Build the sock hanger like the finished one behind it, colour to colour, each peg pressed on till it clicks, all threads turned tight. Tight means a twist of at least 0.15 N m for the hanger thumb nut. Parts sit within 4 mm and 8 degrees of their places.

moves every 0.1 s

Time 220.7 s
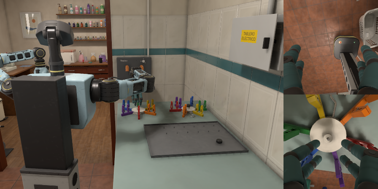C517 R489627624500600499529499404041t519471631i519528631m481528631r481472631e505575550 L339592593500600500600500491112t519566631i519434631m481434631r481566631e286548539

R530471467
R541481457
R549490449500501500500
R553496444
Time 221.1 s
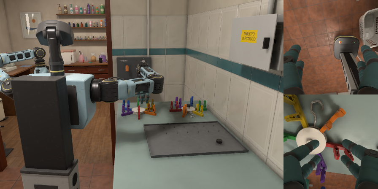C517 R502620611500600500529500404043t519470631i519529631m481529631r481471631e516573538 L340591593500600500600500491112t519566631i519434631m481434631r481566631e286548539

R555499442
R555500441
R555500441
R555500441
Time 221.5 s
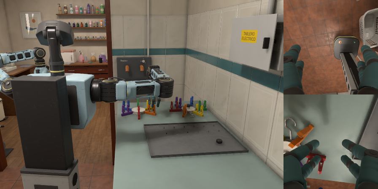C517 R519620592500600500529500404043t519470631i519529631m481529631r481471631e526573518 L340591593500600500600500491112t519566631i519434631m481434631r481566631e286548539

R555500441
R555499441
R555499441
R555499441e502496448
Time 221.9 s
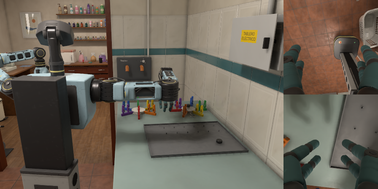C517 R537620572500600500529500404043t519470631i519529631m481529631r481471631e530571498 L340591593500600500600500491112t519566631i519434631m481434631r481566631e287548539

R555499442e499498452
R554500442e496500456
R554500442
R554500442500500500500
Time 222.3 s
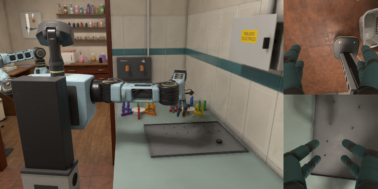C517 R554621553500600500529500404043t519470631i519529631m481529631r481471631e528570483 L340591593500600500600500491112t519566631i519434631m481434631r481566631e287548539

R554499441
R554499441
R554499442e494501480
R554499442
